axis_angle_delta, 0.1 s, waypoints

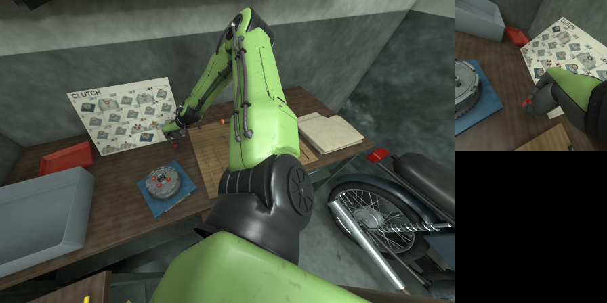R 493 -393 94, 5 6 -100, 99 8 6, 5, tips 16 32 125, 16 59 126, 7 45 66, -10 41 59. Base. Head -66 52. Camera 81 -69 623, 25 -56 -79, -91 -41 0

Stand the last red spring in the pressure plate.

position: -1.1 7.4 1.8; rotation: 0.95 0.03 -0.32 0.6; gripper: 0.0; thumb: 0.1 0.7 -0.2; index: 0.1 -0.7 -0.2; middle: 0.0 0.0 0.1; ring: 0.0 0.0 0.1
base: 0.2 0.0 0.0
head: 0.4 0.0
